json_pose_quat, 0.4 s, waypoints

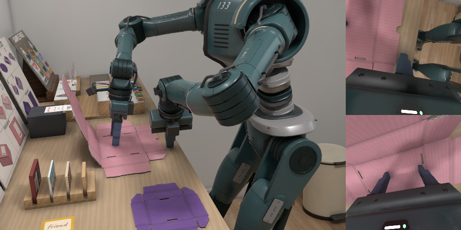R 444 -19 16, 19 1 -98, 3 -100 0, 76. L 290 78 15, 0 -47 -88, -100 0 0, 0. Base. Camera 441 1186 451, -14 -94 -30, -99 16 -5
{"right": {"position": [0.444, -0.019, 0.016], "rotation": [0.003, -0.995, -0.012, -0.098], "gripper": 0.076}, "left": {"position": [0.290, 0.078, 0.015], "rotation": [0.173, 0.688, -0.684, 0.172], "gripper": 0.000}, "base": [0.000, 0.000, 0.000]}

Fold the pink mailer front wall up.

{"right": {"position": [0.438, -0.021, 0.003], "rotation": [0.007, -0.996, -0.014, -0.089]}, "left": {"position": [0.309, 0.081, 0.018], "rotation": [0.171, 0.688, -0.684, 0.174]}}
